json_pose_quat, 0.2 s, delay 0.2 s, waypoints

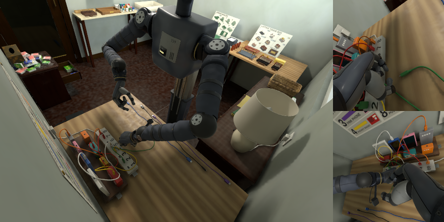R 383 17 279, -16 89 -44, 88 -7 -47, 15, tips 15 26 125, 16 67 126, 6 43 74, -10 40 66, -22 39 60. L 437 66 38, 0 1 -100, -32 95 1, 9, tips 18 -30 106, 18 -64 108, 6 -44 74, -10 -40 66, -22 -40 59. Base. Camera 708 497 856, -56 -42 -72, -69 71 12
{"right": {"position": [0.383, 0.017, 0.279], "rotation": [0.484, -0.700, -0.478, -0.218], "gripper": 0.015, "thumb": [0.015, 0.026, 0.125], "index": [0.016, 0.067, 0.126], "middle": [0.006, 0.043, 0.074], "ring": [-0.010, 0.040, 0.066], "little": [-0.022, 0.039, 0.060]}, "left": {"position": [0.437, 0.066, 0.038], "rotation": [0.000, -0.163, 0.987, 0.003], "gripper": 0.009, "thumb": [0.018, -0.030, 0.106], "index": [0.018, -0.064, 0.108], "middle": [0.006, -0.044, 0.074], "ring": [-0.010, -0.040, 0.066], "little": [-0.022, -0.040, 0.059]}, "base": [0.000, 0.000, 0.000]}

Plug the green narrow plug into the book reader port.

{"right": {"position": [0.383, 0.016, 0.279], "thumb": [0.015, 0.025, 0.125], "index": [0.016, 0.068, 0.126], "middle": [0.007, 0.044, 0.074], "little": [-0.021, 0.039, 0.060]}, "left": {"position": [0.417, 0.065, 0.018], "rotation": [-0.001, -0.164, 0.986, 0.003], "index": [0.018, -0.063, 0.107]}, "base": [0.000, 0.000, -0.001]}
